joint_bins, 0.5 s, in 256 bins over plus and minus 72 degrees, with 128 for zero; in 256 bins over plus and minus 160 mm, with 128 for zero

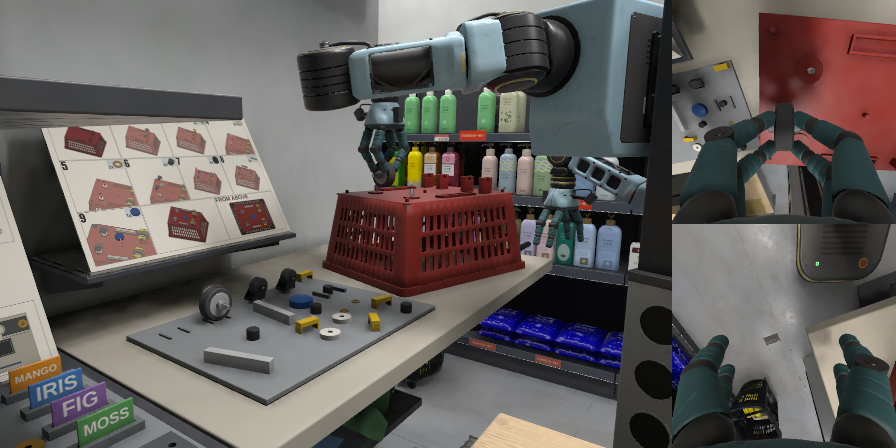R joints -12 15 7 126 18 -115 -86, 334 -301 47, 0 0 -100, 0 100 0, 112, tips 19 -66 131, 19 66 131, -19 66 131, -19 -66 131. L joints 77 55 -68 116 -92 103 -23, 422 206 247, 0 0 -100, 12 -99 0, 13, tips 19 15 129, 19 -14 130, -19 -15 130, -19 15 130. Torso joints 741. Base. Camera -444 859 303, 84 -52 -17, -52 -85 0

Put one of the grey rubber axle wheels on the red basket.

128 128 128 128 128 129 128 255 128 128 128 128 128 128 128 128 128 128 128 128 147 103 114 125 138 125 217 0 128 128 128 128 128 128 128 128 128 128 128 128 130 128 128 128
